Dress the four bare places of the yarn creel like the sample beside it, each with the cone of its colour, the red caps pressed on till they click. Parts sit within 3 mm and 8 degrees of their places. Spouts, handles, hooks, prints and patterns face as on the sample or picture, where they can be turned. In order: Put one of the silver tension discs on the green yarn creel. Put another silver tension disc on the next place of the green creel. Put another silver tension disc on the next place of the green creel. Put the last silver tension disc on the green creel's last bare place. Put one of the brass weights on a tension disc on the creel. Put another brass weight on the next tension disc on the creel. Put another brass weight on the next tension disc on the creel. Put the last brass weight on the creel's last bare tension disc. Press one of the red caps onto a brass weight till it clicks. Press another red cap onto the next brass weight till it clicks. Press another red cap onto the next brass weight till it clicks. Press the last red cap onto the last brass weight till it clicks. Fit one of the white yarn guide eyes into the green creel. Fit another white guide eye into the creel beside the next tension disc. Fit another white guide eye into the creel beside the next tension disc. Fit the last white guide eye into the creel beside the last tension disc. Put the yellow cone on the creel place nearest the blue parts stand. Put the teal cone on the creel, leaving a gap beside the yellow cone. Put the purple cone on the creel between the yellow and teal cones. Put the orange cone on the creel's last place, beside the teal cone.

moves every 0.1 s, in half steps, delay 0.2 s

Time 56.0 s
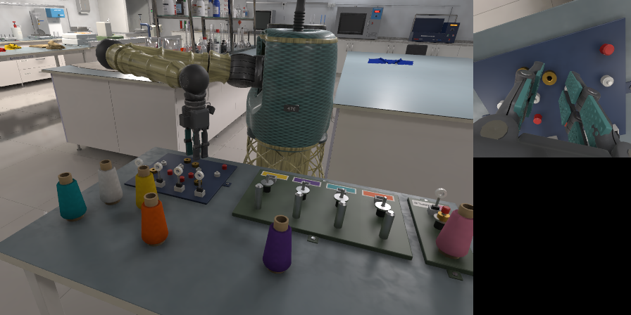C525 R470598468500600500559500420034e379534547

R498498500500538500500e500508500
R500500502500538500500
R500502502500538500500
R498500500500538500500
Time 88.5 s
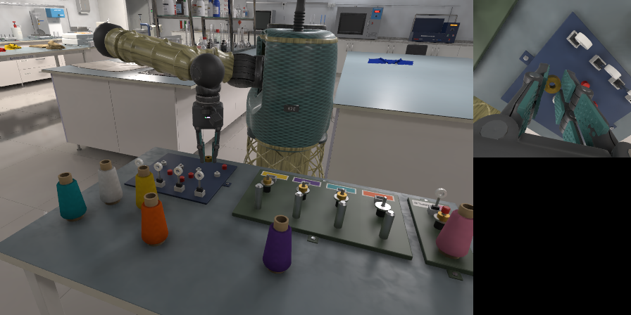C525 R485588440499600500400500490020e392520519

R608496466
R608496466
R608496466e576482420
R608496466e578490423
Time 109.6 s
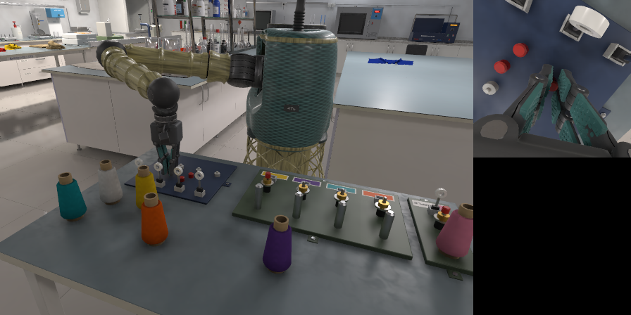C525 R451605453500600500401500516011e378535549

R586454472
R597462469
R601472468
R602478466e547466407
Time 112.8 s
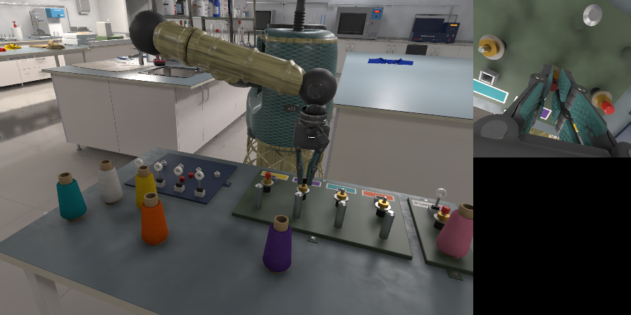C525 R549593422500600500401500516011e440511470

R500520502
R500524502
R500526502
R500528502
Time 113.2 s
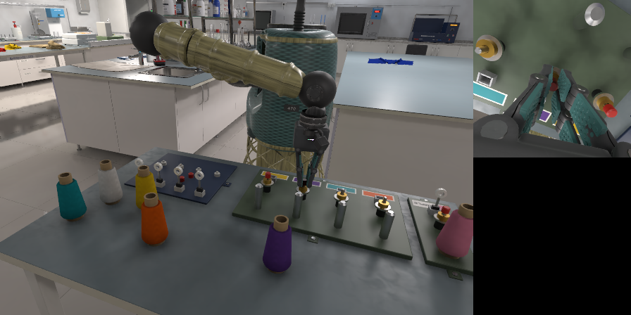C525 R549594422500600499401501516011e440511470

hold
hold
R500520502
R500510502
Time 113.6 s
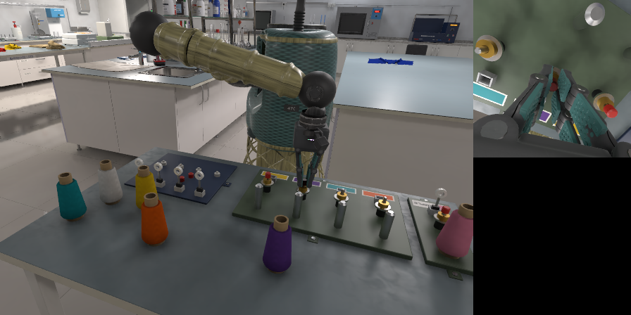C525 R549594422500600499401501516011e440511470

R500502502
R500496502
R500494502
hold
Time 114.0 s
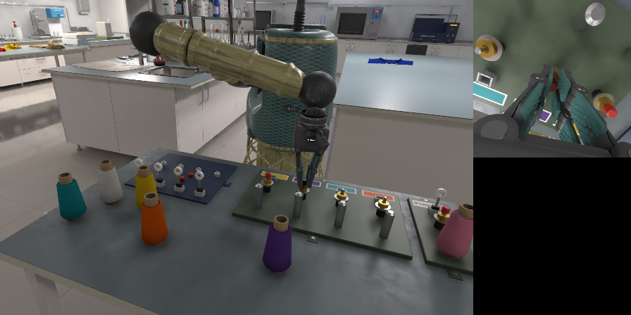C525 R549594422500600500401500516011e440511470

hold
R500494502501500502515
hold
R500494502500500500500
hold
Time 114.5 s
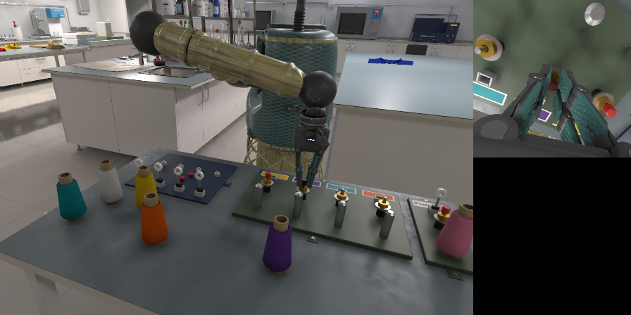C525 R549594422500600500401500516022e440511470

hold
hold
R502488499
R498474500e497494503
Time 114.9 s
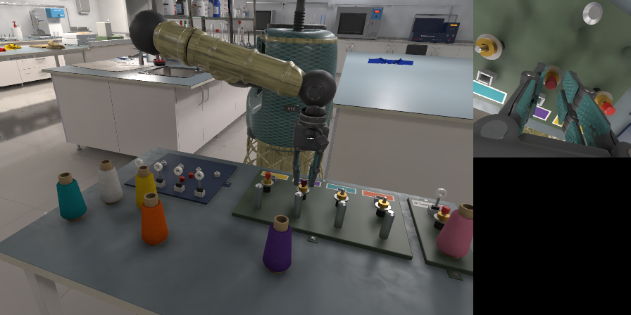C525 R548593422500600500401500516026e440510470

R484462506500504500500e484488514
R464460513500508500500e466484528
R436472523500512500500e443486545
R412488531500516500500e425498557
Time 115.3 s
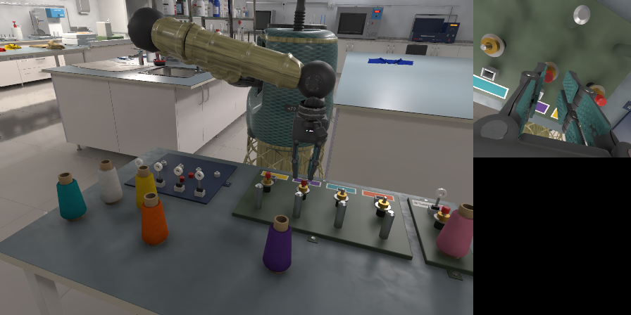C525 R546587423500600500402500518026e439509471

R400502536500518500500e418510563
R398510536502518500500
R400514536502516500500
R400514534502516500500
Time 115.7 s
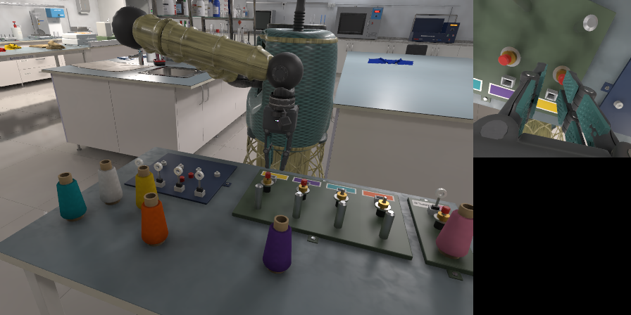C525 R527586430500600499404500529026e424508483

R400514534500518502500
R398516534500518502500e430526579
R400516536502518500500e432534582
R400516536502516500500e437532585
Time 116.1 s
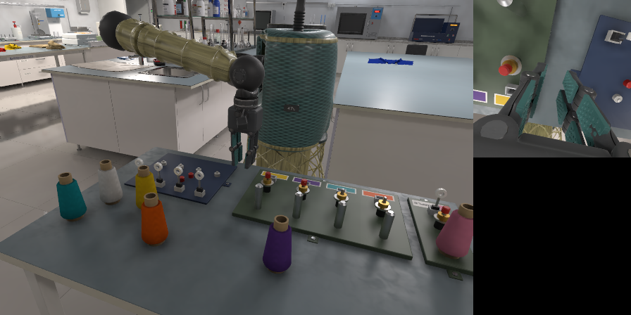C525 R505589437500600499409500541026e407511500

R400516534502516500500e443530586
R402516535500518502500e446532589
R409522532500518502500e454534583
R421528527502516500500e463534571
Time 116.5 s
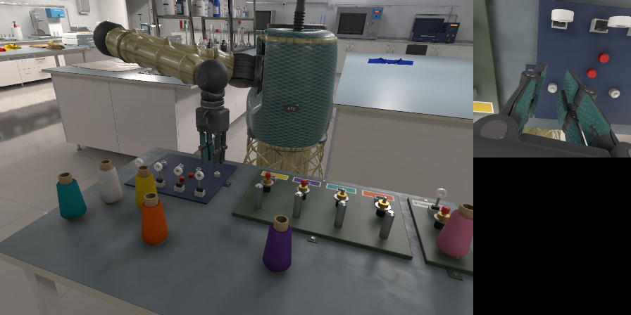C525 R483592444501600500415501553026e392518519

R448530518502512500500e478526544
R475526508501510502500e489518518
R495514503500506502500e497506503
hold
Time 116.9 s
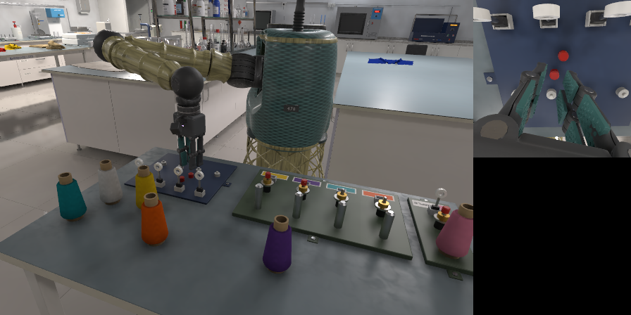C525 R468598449501600500421500562026e384526534

hold
hold
R500508498
R500516500
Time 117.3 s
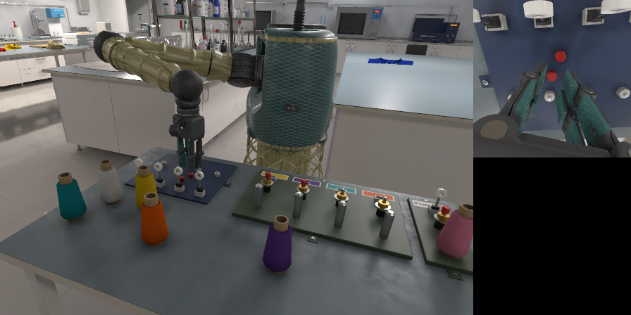C525 R468599449500600500423500563026e384526535

R500522500
R500526500
R500524500
R502518500
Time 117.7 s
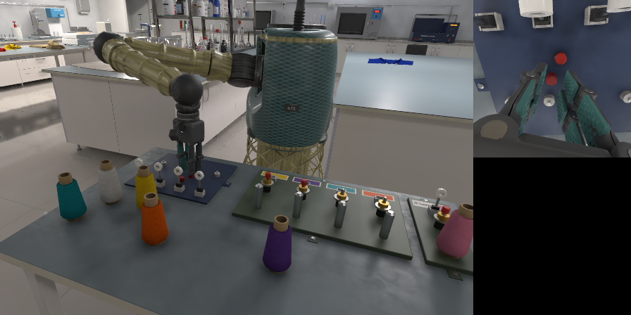C525 R468603449500600500423500563026e384527534

R502510500
hold
R500500500
R500500500500500500474
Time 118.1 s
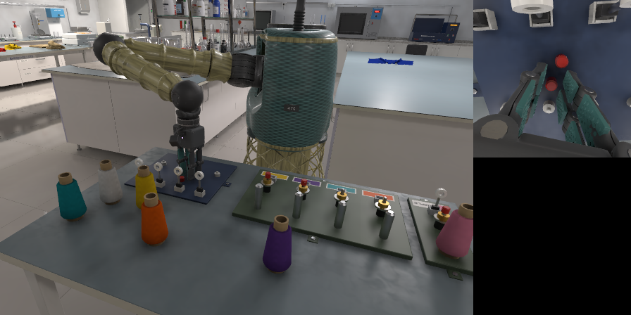C525 R468607449500600500422500563026e384528533

hold
hold
hold
hold
hold
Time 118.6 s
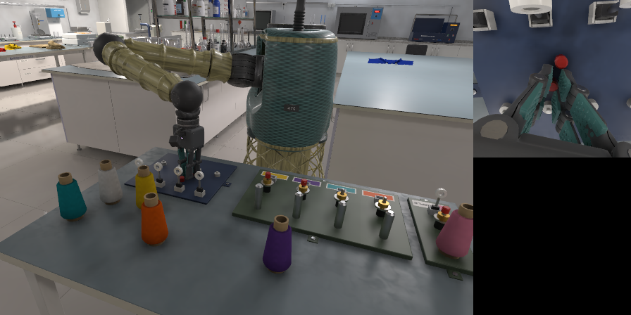C525 R468607449500600500423500563011e384528533

R502486499
R504468499
R520448495
R538436489
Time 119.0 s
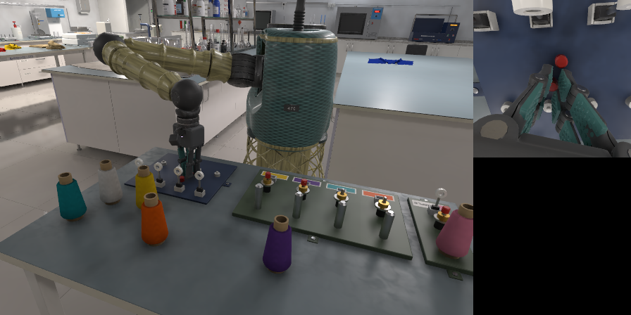C525 R468605449500600500423500563011e384528534

R566440478e531464444
R586454471
R598468465
R602476464
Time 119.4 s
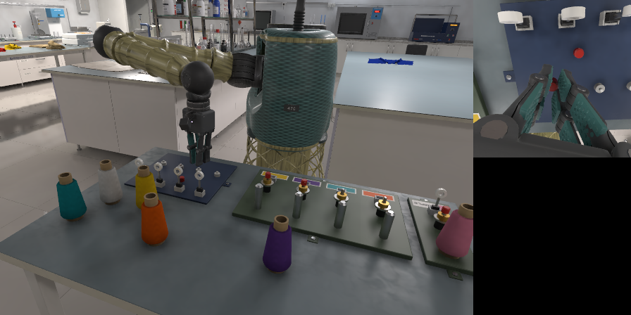C525 R478593446500600500422500563011e387522528

R604484465e562468411
R604490465e566478412
R602492464
R604494465
